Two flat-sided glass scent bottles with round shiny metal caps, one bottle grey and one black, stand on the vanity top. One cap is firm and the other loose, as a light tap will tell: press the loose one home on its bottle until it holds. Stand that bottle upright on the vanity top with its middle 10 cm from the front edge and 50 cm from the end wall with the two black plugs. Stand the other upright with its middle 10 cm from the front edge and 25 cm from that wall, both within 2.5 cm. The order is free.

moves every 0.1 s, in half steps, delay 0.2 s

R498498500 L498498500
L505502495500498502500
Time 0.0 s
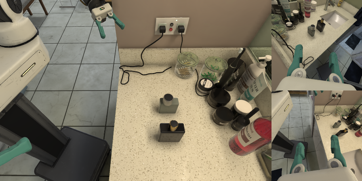C554 R440570273527557578594466493072e359500235 L476587383552555435421503439072e402496407

L513506487501492504500
L528512471503486505500
R500500498 L541516459504478509497
L553520448505472513500
L560524442508468515500
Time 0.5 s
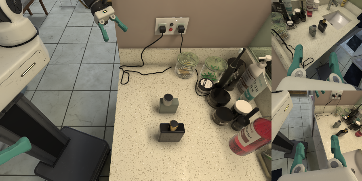C554 R440570273527557578594466493072e359500235 L481589378555558440426501433069e405497407

L552524444507470513500
L538522454505476513500e494616600
L530516464503480512500e489644606
L532510472504480507497
L544512462506474509500
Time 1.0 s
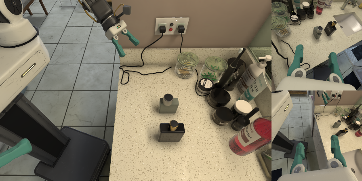C554 R440570273526557578594466493072e359500235 L493595365559567456442497418069e408516424

L555520447507470513500
L563526437508466515500
L562528435508466515500
L557528439508466515500
L554528442506466515497
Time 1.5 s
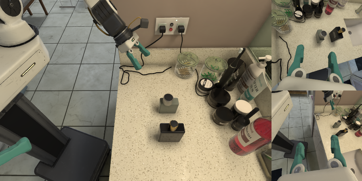C554 R440570273527557578594466493072e359500235 L506601353560576474465496406066e429536424

L551532446506466515500
L549538447507468513500
L545546448507476511500
L543550450504482507500
L532544463503486505500
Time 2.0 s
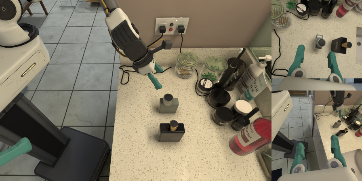C554 R440570273527557578594466493072e358500235 L521612338553584495492499400063e452543406

L521532476
L508518490500496500500
L501506496
hold
L498498500500500500500
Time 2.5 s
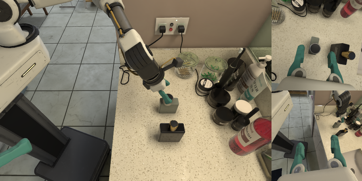C554 R440570273526557578594466493072e358500235 L525618334552585499498500400063e458548397

L498498500
L500504500
L506516501
L511532502
L513544503
L513548503e505534486
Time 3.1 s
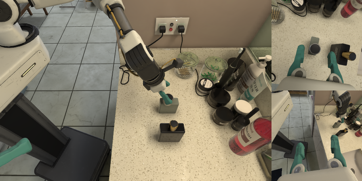C554 R440570273526557578594466493072e358500235 L526621334552586499498500400063e458550396

L511542502e505532486
L507530502e502524491
L502514501
hold
hold
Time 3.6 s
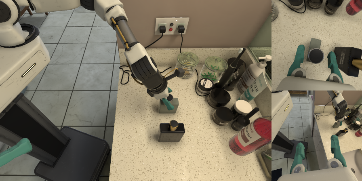C554 R440570273526557578594466493072e358500235 L529630334552586499498500400063e459556394

L498498500500500500460
L498498500500500500460
L498498500500500500460
L498498500500500500460
L498498500500500500460
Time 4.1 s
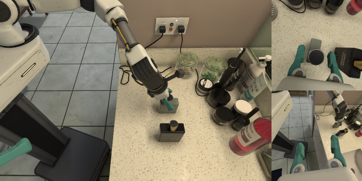C554 R440570273526557578594466493072e358500235 L529631334552586499498500400036e459556394

L498498500500500500490
L498498500500500500490
L498498500500500500490
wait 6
L496496501
hold
hold
hold
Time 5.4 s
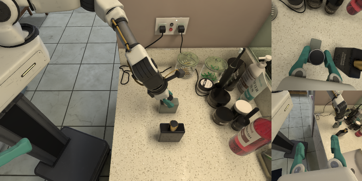C554 R440570273526557578594466493072e358500235 L529630334552586499498500400035e459556394

L498486500
L499474502
L501470504
L503476505
L508486506
L510494506
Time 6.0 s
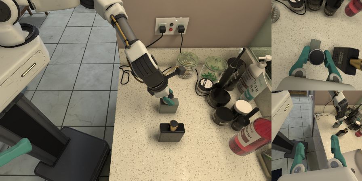C554 R440570273526557578594466493072e358500235 L529626335552586499498500400035e459553395

L507498504
hold
hold
hold
L498504500500500498500
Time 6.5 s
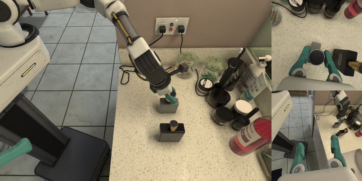C554 R440570273526557578594466493072e358500235 L531625335552586499498500400035e459553394

L500510502
L500516502
L498518500
L498516500
L498514500
L498510500
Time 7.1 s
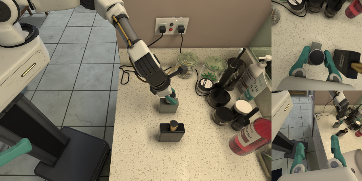C554 R440570273526557578594466493072e358500235 L531629335552585499498500400035e459555394

L498508500
L498510500
L498512500
hold
hold
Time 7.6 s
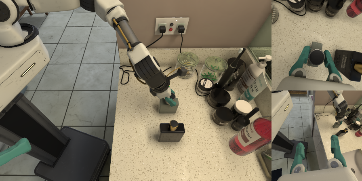C554 R440570273527557578594466493072e359500235 L531630336553585499498500400035e459556393

L498516500
L498518500
L498522500
L498524500
L498524500
hold
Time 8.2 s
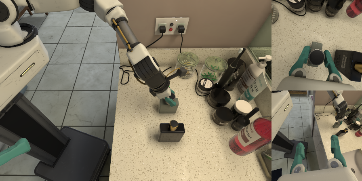C554 R439570273527557578594466493072e359500235 L531631336553585499498500400035e459556393

hold
L498518500
L498510500
L498504500
L498496500
L498492500
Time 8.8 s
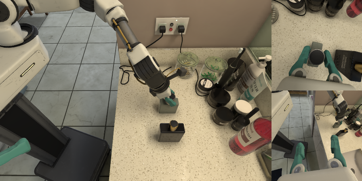C554 R440570273526557578594466493072e359500235 L531631336553585499498500400035e459556393

L498488500
hold
hold
hold
hold
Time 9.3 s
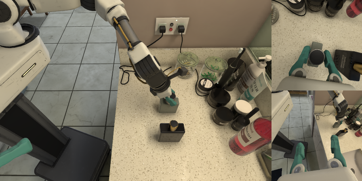C554 R440570273526557578594466493072e358500235 L531629336552585499498500400035e459555394

L498502500
L498506500500500500528
hold
hold
hold
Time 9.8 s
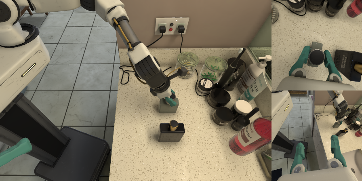C554 R440570273526557578594466493072e358500235 L532630336552585499498500400036e459556393

hold
hold
L498502500
L494512499
L490524500
L488538501
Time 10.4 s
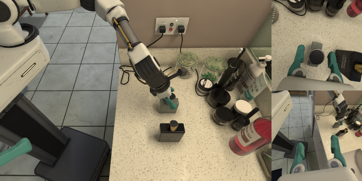C554 R440570273526557578594466493072e358500235 L531631336552585499498500400063e459556393

L486544501500500500473
L488540501
L490530502
L492514502
hold
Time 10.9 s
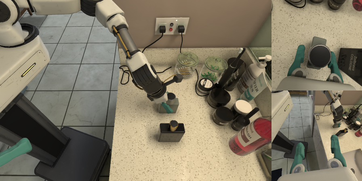C554 R440570273526557578594466493072e358500235 L529640335552585499498500400044e459561392

hold
L498498500500500498464
hold
hold
hold
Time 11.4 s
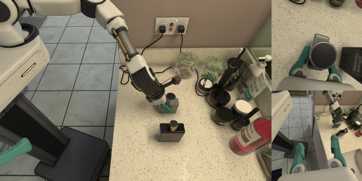C554 R440570273526557578594466493072e358500235 L528641336553585499498500400034e459561392

hold
hold
L496484499
L489470497
L464466486e497486513
L433472471e495492514
